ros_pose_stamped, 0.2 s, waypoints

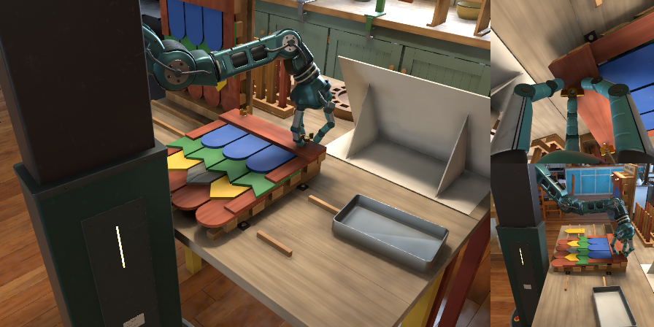R -124 -537 97, 0 0 -100, 76 65 0, 34, tips 0 -25 152, 22 13 152, -22 13 152. Base. Camera -799 214 633, 66 -54 -53, -63 -78 1
pose: {position: {x: -0.1245, y: -0.5367, z: 0.0972}, orientation: {x: -0.416, y: -0.909, z: -0.001, w: 0.001}}
gripper: {position: 0.0342}
thumb: {thumb_x: 0.0000, thumb_y: -0.0247, thumb_z: 0.1524}
index: {index_x: 0.0223, index_y: 0.0129, index_z: 0.1523}
middle: {middle_x: -0.0222, middle_y: 0.0128, middle_z: 0.1523}
base: {forward: 0.0000, left: 0.0000, turn_left: 0.000}

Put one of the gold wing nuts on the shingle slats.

gripper: {position: 0.0273}
thumb: {thumb_x: 0.0000, thumb_y: -0.0203, thumb_z: 0.1524}
index: {index_x: 0.0185, index_y: 0.0110, index_z: 0.1522}
middle: {middle_x: -0.0184, middle_y: 0.0109, middle_z: 0.1522}
